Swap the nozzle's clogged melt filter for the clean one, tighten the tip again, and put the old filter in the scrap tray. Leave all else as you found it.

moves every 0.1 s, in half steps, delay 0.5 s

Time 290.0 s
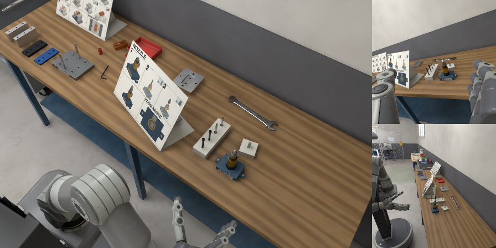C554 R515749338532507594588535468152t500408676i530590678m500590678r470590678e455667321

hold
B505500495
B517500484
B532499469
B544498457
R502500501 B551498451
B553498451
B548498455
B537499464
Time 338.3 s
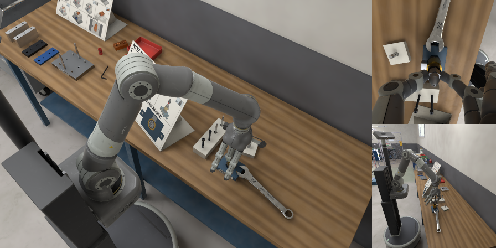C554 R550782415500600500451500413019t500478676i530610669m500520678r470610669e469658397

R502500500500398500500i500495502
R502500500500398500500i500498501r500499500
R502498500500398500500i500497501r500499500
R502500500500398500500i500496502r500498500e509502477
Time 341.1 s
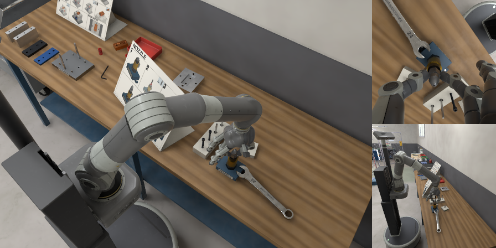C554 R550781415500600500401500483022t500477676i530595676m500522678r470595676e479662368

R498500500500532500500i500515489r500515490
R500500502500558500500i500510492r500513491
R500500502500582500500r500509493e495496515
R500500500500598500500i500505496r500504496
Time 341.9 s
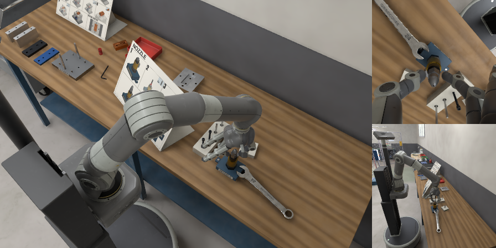C554 R549781415500600500400500503033t500471676i530620661m500527678r470621661e478661370

R500500500500602500500
R500500500500604500500r500503497
R500500500500604500500
R500500500500602500500
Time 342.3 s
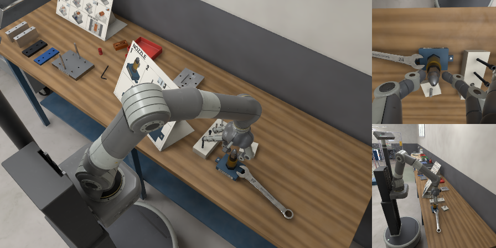C554 R550781415500600500431500572033t500471676i530623659m500527678r470621660e476660374

R500500500500600500500i500503497r500503497e497498512
R500498500500602500500
R500498500500604500500r500503497
R500500500500602500500r500507494
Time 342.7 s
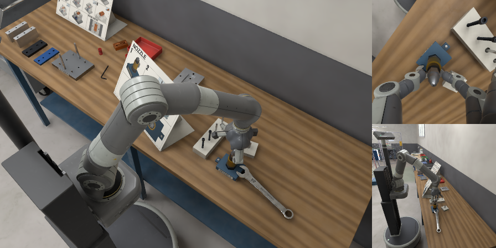C554 R550781415500600500503500600033t500471676i530623659m500527678r470620661e474659379

R500500500502602500500
R500500498500602498500r500508493
R500500498500602500500r500503497
R500500502500602500500
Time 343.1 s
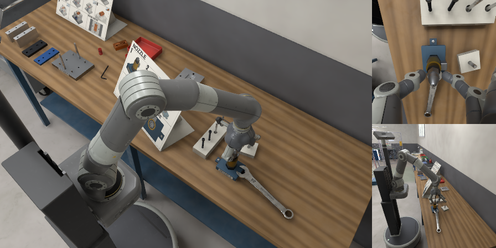C554 R550781415500600500573500568033t500471676i530623659m500527678r470618663e473658383

R500500500500602500500
R498500500500602500500
R498500500500602500500
R500500500500602500500e496500509
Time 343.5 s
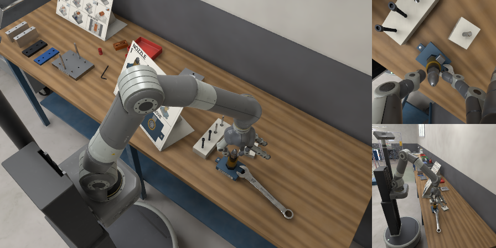C554 R550781414500600500600500495033t500471676i530622659m500527678r470624658e472658387

R500500500500602500500
R500500498500602500500
R500500502500602500500
R500500502500602500500
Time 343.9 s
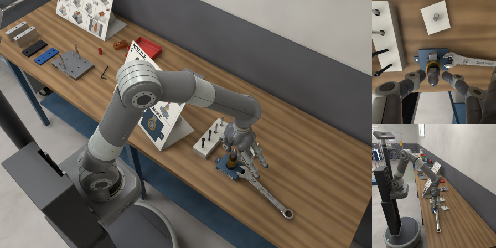C554 R550781415500600500567500426033t500471676i530622659m500527678r470625657e471658391

R500500500500602500500
R498500500498602500500
R498500500498600500500t500504500i500502498m500496500
R500500500500586500500t500505500m500495500
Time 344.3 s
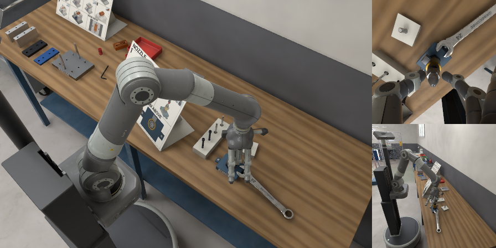C554 R550781414500600500494500400033t500471676i530622659m500527678r470625657e470658394

R500500500500566500500t500505500m500495500
R500500500500538500500t500505500m500495500
Rt500505500m500495500
Rt500501500m500499500
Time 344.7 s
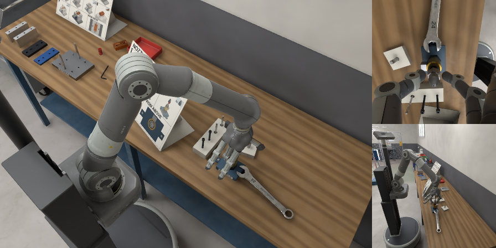C554 R549781415500600500425500434033t500471676i530622659m500527678r470625657e468658398

Rt500504498i500502498m500493497r500498502
R500500500500496500500t500508497i500499501m500487495r500493506
R500500500500476500500t500512496i500495504m500482493e503498488
R500500500500450500500i500492506r500492506
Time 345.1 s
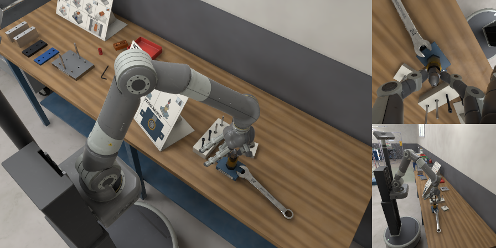C554 R549781415500600500402500479024t500475676i530621660m500522678r470625657e467659402

R500498498500426500500t500512496i500491506r500492506
R500498500500408500500i500492506r500492506
R500498500500400500500i500492505r500492505
R500498498500398500500i500492505r500492505
